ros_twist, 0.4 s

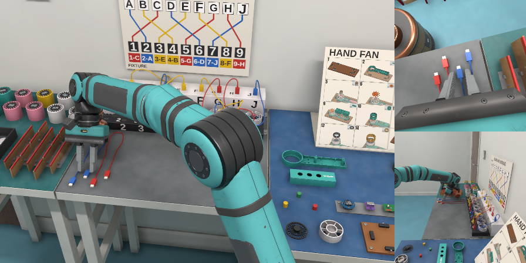R 825 218 821, -38 28 -88, 60 80 -1, 24. Base. Camera -111 387 1607, 70 -39 -59, -49 -87 0

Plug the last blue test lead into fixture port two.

twist: {linear: {x: 0.000, y: 0.001, z: -0.002}, angular: {x: 0.01, y: -0.01, z: -0.01}}
gripper: {position: 0.000}
cmd_vel: {linear: {x: 0.000, y: 0.000}, angular: {z: 0.000}}
